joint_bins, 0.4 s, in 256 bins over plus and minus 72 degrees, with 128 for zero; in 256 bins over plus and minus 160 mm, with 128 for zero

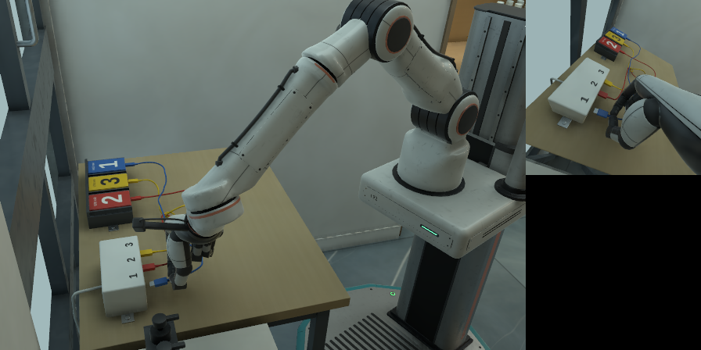R joints 1 45 85 -58 73 119, 688 -135 39, 18 1 -98, -41 -91 -8, 0, tips 24 57 155, 26 74 157, 9 64 88, -15 61 79, -31 60 72. Torso joints 526. Base. Camera 1056 572 773, -55 -66 -52, -78 62 4

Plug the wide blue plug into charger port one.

128 128 129 126 126 135 0 128 128 128 128 128 128 128 128 128 128 128 128 128 128 128 128 128 128 128
